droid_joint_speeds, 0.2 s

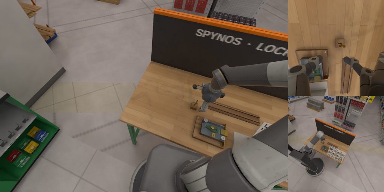R joints 49 39 50 123 -68 42 38, 526 -56 989, 10 -3 -99, 98 -14 11, 64, tips 0 -53 176, 30 125 157, 0 34 178, -30 123 158. Torso joints 880. Base. Head 17 58. Camera 7 177 1735, 51 16 -84, 29 -96 0

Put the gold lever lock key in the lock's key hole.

[-0.32, 0.33, -0.01, -0.42, 0.02, 0.35, -0.26, 0.67, 0.000, 0.038, 0.000, 0.000, 0.000, 0.000, 0.000, 0.000, 0.000, 0.000, 0.000, 0.000, 0.002, 0.000, 0.000, 0.00, 0.00, 0.00]
